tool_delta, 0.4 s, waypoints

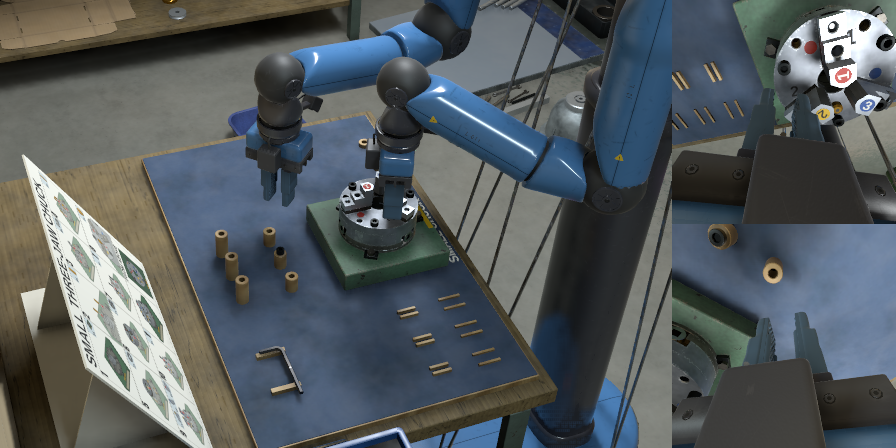R -50 1163 1389, 0 100 0, -91 0 41, 22. L 127 1110 1305, 0 100 0, 8 0 100, 20. Base. Camera 1250, 2 66 75, 100 -4 0

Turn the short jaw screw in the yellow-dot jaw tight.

R499503501500500500500 L476498499500500500501 B501499499
